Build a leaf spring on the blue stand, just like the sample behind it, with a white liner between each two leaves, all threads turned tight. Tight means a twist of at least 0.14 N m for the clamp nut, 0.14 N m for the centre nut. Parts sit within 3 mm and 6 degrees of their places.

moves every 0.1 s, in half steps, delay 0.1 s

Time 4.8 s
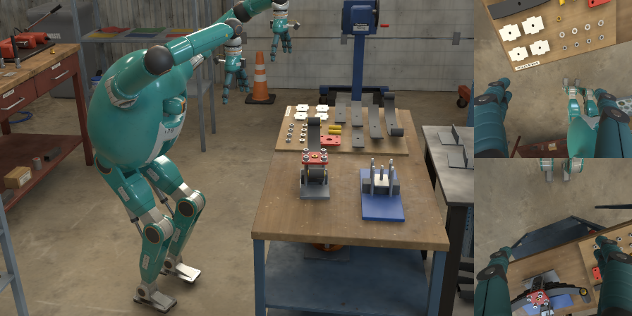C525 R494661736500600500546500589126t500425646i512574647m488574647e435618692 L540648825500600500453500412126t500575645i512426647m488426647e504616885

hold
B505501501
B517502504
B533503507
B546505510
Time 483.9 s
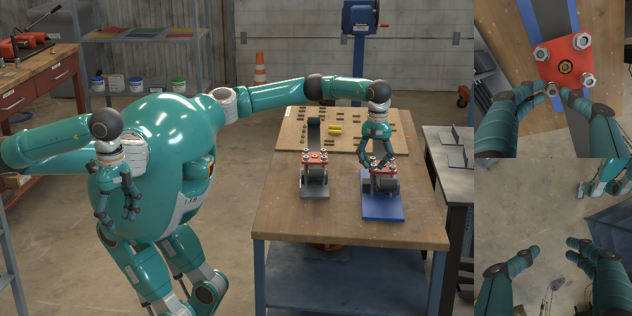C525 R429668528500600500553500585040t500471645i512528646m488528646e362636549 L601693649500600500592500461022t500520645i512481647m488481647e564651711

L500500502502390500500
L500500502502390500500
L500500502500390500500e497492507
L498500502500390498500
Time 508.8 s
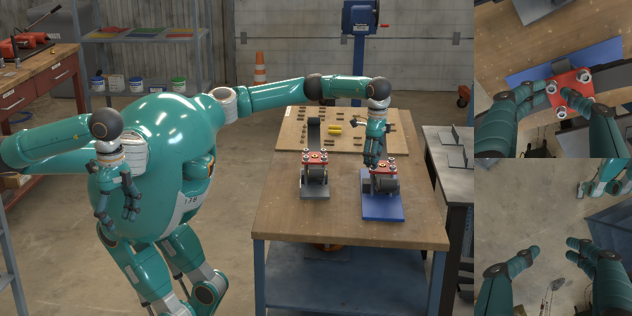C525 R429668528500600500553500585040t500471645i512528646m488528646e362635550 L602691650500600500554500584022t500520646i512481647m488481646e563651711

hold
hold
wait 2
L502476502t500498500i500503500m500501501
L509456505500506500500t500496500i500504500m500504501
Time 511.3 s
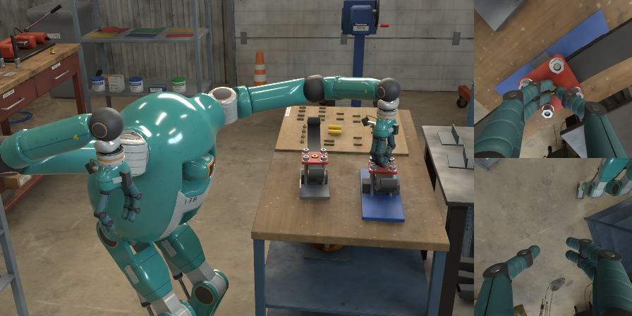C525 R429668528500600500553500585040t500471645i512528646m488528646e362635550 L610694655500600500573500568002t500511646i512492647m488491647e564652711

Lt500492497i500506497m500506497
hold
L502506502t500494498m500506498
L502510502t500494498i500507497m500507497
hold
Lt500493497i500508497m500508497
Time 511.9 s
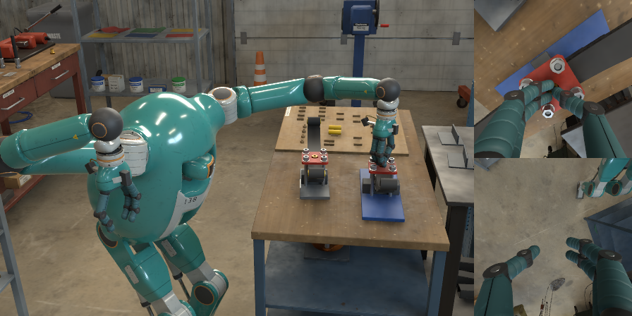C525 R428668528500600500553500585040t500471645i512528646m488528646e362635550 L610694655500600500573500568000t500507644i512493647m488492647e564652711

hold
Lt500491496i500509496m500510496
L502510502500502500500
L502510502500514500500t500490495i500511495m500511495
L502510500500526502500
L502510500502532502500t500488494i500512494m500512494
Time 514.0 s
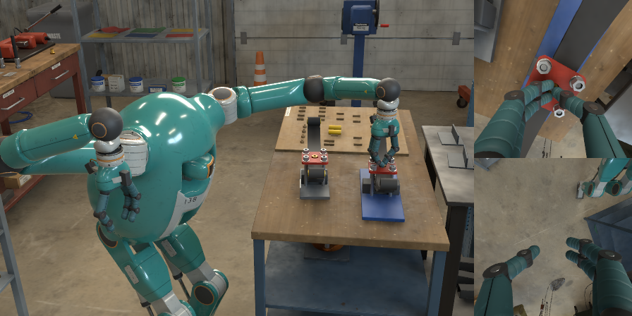C525 R428668528500600500553500585040t500471645i512528646m488528646e362635550 L610694655500600499596500527000t500506644i512493647m488492647e564653711

Lt500476485i500522488m500522488
hold
hold
L502510500500512500500
L502510500500522500500
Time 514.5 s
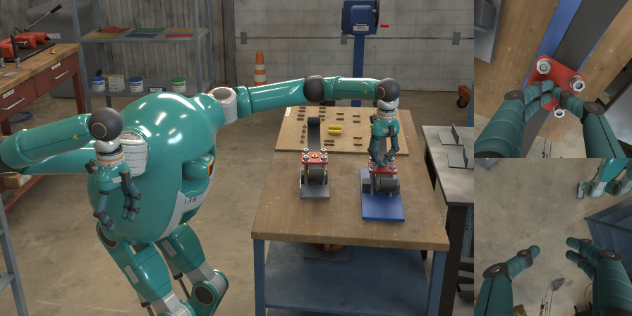C525 R428668528500600500553500585040t500471645i512528646m488528646e362635550 L610694655500600500596500527000t500506644i512493647m488492647e564653711

L502510500500518500500
hold
hold
L500506500500500500500
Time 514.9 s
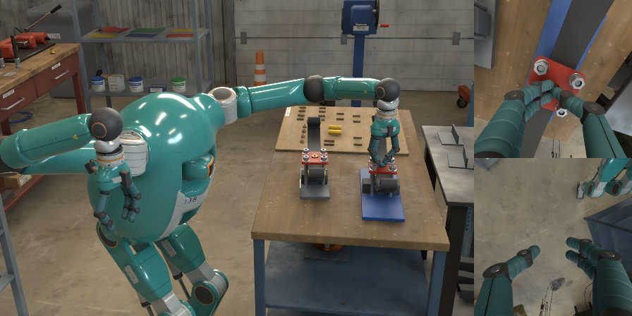C525 R429668528500600500553500585040t500471645i512528646m488528646e362635550 L610694655501600500599500517000t500506644i512493647m488492647e564653711

L500498500t500483490i500515492m500516492
L500478498500500500500t500498497i500502497m500503497
L503456493500496500500t500508501i500493500m500494500
L517446475500482500500t500510502i500492500m500493500
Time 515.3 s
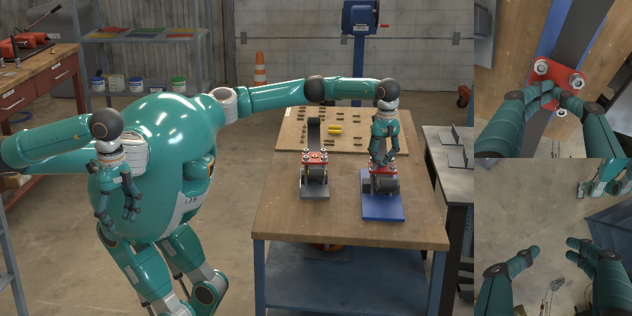C525 R429668528500600500553500585040t500471645i512528646m488528646e362636549 L610694655500600500598500518000t500506644i512493647m488492647e564652711

L528470458500470500500
L529504460500470500500
L522528473502478500500i500499500
L510530488502488498500
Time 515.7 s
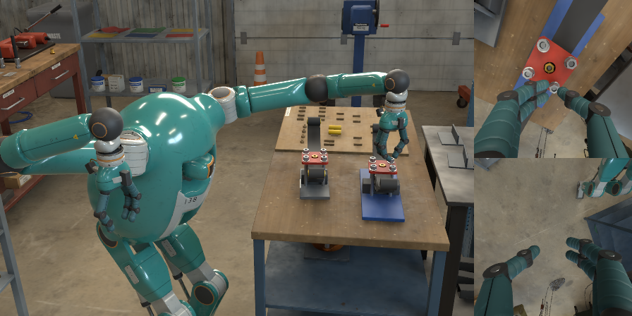C525 R429668528500600500553500585040t500471645i512528646m488528646e362635550 L615687648500600500594501535013t500515646i512485647m488486647e564649699

L503522495500496498500
L500512500
hold
hold
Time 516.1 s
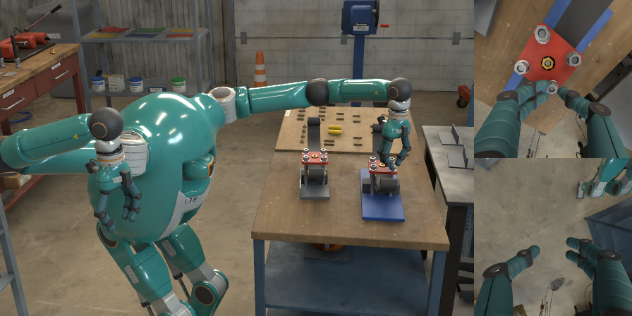C525 R429668528500600500553500585040t500471645i512528646m488528646e362635550 L616692646500600500592500540014t500516646i512485647m488485647e565651697

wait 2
Lt500494500i500505500m500505500
L500502502
Lt500494500i500505500m500505500
Lt500499500i500505500m500506500
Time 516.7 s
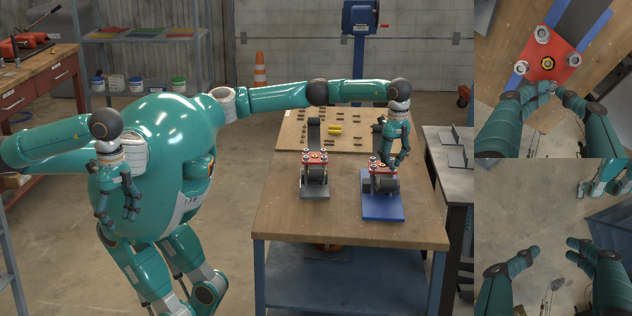C525 R429668528500600500553500585040t500471645i512528646m488528646e362635550 L616692647500600500592500540006t500512646i512489647m488489647e565651697

Li500506500m500506500
Li500506499m500506499
L500502500t500492497i500505498m500504498
hold
L502508502t500491497i500504498m500504498
L502514502i500505497
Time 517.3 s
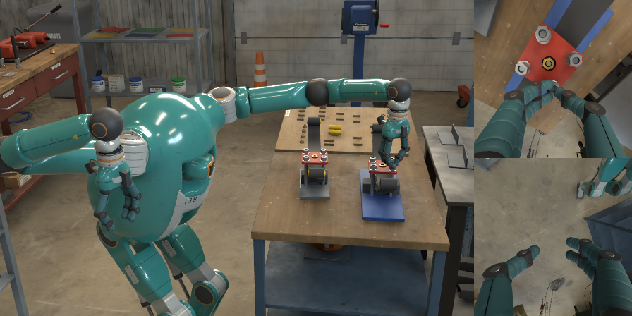C525 R429668528500600500553500585040t500471645i512528646m488528646e362635550 L616692646500600500592500540000t500507644i512492647m488493647e565651698

Lt500495498i500506497m500506497
Lt500494498i500507497
Lt500493497m500507497
Li500508497m500508497
L500514500500502502500t500492496i500509496m500509496
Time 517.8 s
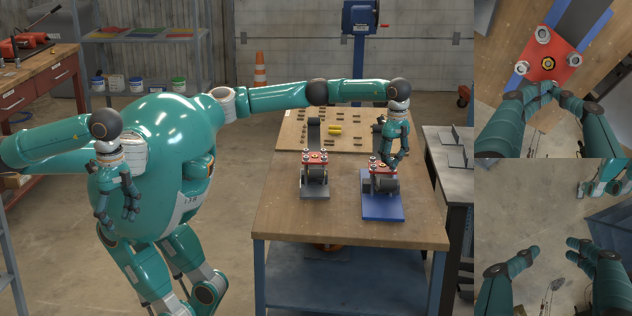C525 R428668528500600500553500585040t500471645i512528646m488528646e362635550 L616692646501600500592499540000t500506644i512492647m488492647e565651698

L500514500500510502500
L502514500500518502500t500490496i500510496m500510496
L502514500502522502500
L500514500502522500500t500488495i500512495m500511495
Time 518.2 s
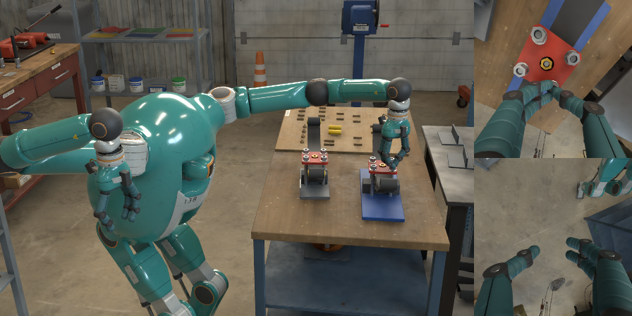C525 R428668528500600500553500585040t500471645i512528646m488528646e362635550 L616692646500600499595500532000t500506644i512492647m488492647e565651698

L500514500500516500500
Lt500487493i500513494m500512494
hold
Lt500485492i500514493m500514493
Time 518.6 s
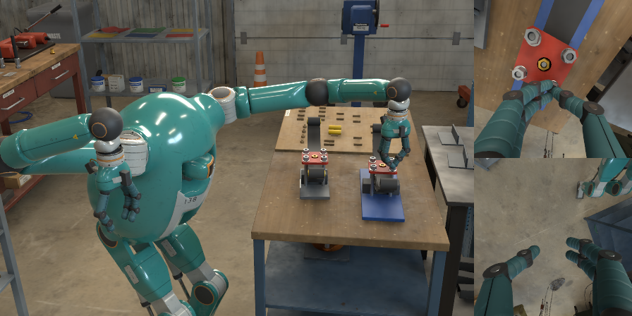C525 R428668528500600500553500585040t500471645i512528646m488528646e362635550 L616692646501600499597499524000t500506644i512492647m488493647e565651698

hold
Lt500484492i500516493m500515493
L500514500502504502500t500483491i500516492
L502514500502514502500
L502514500500524502500t500481490i500517492m500517492
L500514500500520502500t500481489i500518491m500517491
hold
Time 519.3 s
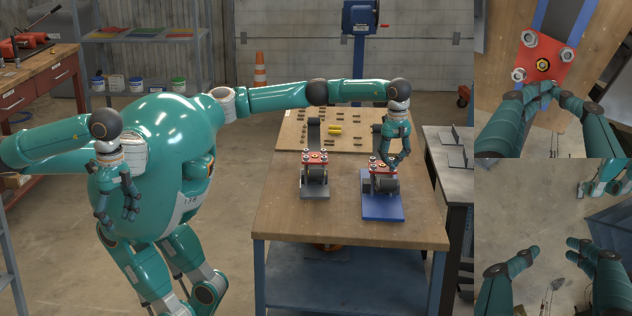C525 R428668528500600500553500585040t500471645i512528646m488528646e362635550 L616692646501600500599499515000t500506644i512491647m488493647e565651698

Lt500479488i500519490m500518490
hold
Lt500478487i500521490m500520490
hold
L500512500t500477486i500521489m500520489
L500508500500500500500t500484491i500515492m500514492
L500498500t500498498i500503497m500502497
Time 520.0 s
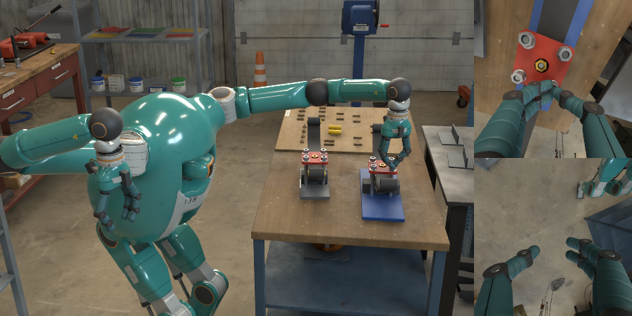C525 R429668528500600500553500585040t500471645i512528646m488528646e362635550 L616692646501600500599500512000t500506644i512492647m488493647e565651698

L498480502500500500500t500508501i500495499m500494499
L493460507500502500500t500511502i500493500m500492500
L478458529500510500500
L463474554500518502500t500504501i500496501m500496501
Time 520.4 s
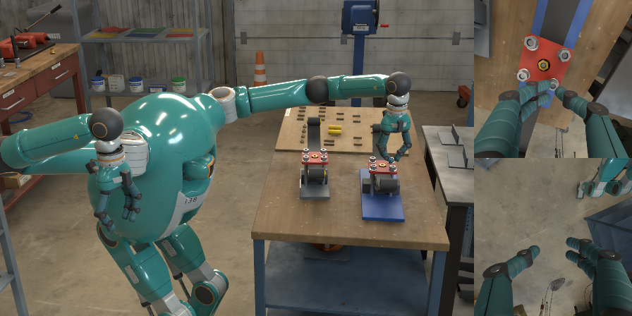C525 R429668528500600500553500585040t500471645i512528646m488528646e362636550 L615686648501600500599499511010t500514645i512487646m488487646e564649698

L458496562500520502500i500499500
L460514558500518502500
L469526541500514502500
L480532527500510502500
